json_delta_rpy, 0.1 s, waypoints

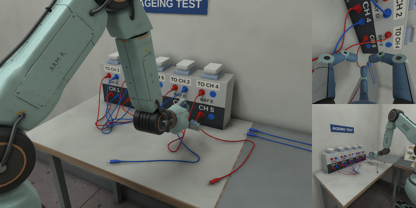R 540 -60 102, 90 7 -42, 36 -67 65, 28, tips 0 -25 132, 18 10 132, -18 11 133. Base. Camera -153 -468 546, 71 56 -43, 61 -79 -3

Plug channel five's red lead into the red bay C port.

{"arm": {"position": {"x": -41.9, "y": -45.5, "z": 6.9}, "rotation": {"roll": -32.6, "pitch": 22.0, "yaw": 7.0}, "grip": 0.19, "thumb": {"thumb_x": 0.0, "thumb_y": 2.8, "thumb_z": -0.1}, "index": {"index_x": 0.0, "index_y": 0.8, "index_z": -0.2}, "middle": {"middle_x": -1.3, "middle_y": 0.8, "middle_z": -0.8}}, "base": {"forward": -0.3, "left": 0.0, "turn_left": 0.0}}
